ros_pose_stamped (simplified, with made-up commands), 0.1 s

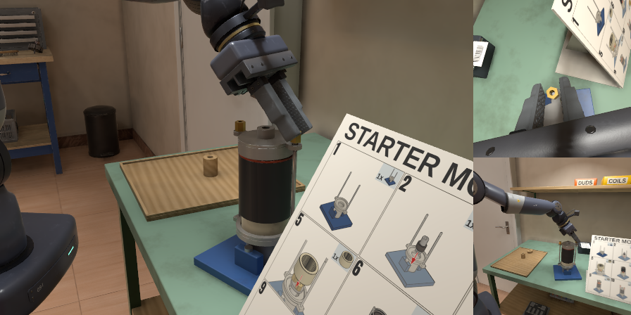R 601 -106 230, 55 -33 -77, -51 -86 0, 21. Camera 577 -656 394, -9 93 -35, 100 9 -1
pose: {position: {x: 0.6012, y: -0.1064, z: 0.2303}, orientation: {x: 0.907, y: -0.250, z: 0.327, w: 0.091}}
gripper: {position: 0.0212}

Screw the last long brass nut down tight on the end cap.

pose: {position: {x: 0.5979, y: -0.1045, z: 0.2349}, orientation: {x: 0.907, y: -0.249, z: 0.327, w: 0.091}}
gripper: {position: 0.0272}
